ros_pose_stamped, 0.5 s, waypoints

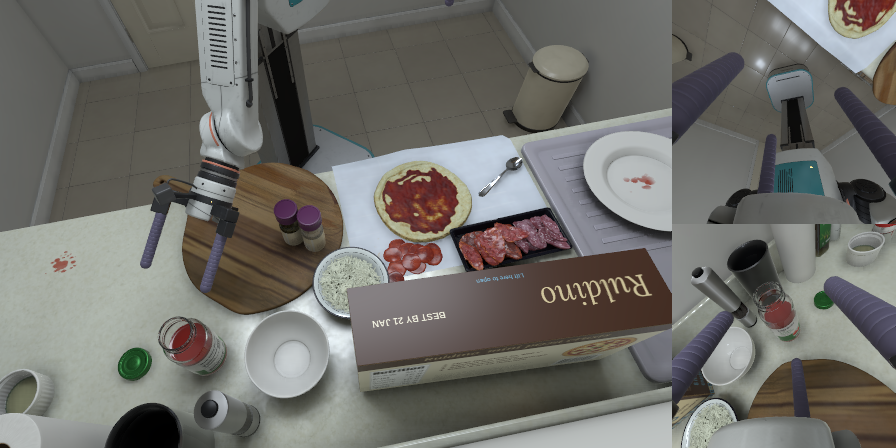R 424 -750 181, 19 -86 -47, -80 -41 43, 116. L 545 -47 342, 0 0 -100, 0 -100 0, 116. Camera 812 -807 777, -34 38 -86, 82 57 -7
right_pose: {position: {x: 0.4236, y: -0.7496, z: 0.1809}, orientation: {x: 0.783, y: -0.349, z: 0.307, w: 0.413}}
right_gripper: {position: 0.1160}
left_pose: {position: {x: 0.5451, y: -0.0467, z: 0.3420}, orientation: {x: -1.000, y: 0.000, z: 0.001, w: 0.001}}
left_gripper: {position: 0.1160}

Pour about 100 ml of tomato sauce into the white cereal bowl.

right_pose: {position: {x: 0.4211, y: -0.7722, z: 0.1161}, orientation: {x: 0.706, y: -0.404, z: 0.463, w: 0.352}}
left_pose: {position: {x: 0.5449, y: -0.0481, z: 0.3421}, orientation: {x: -1.000, y: 0.000, z: 0.000, w: 0.001}}
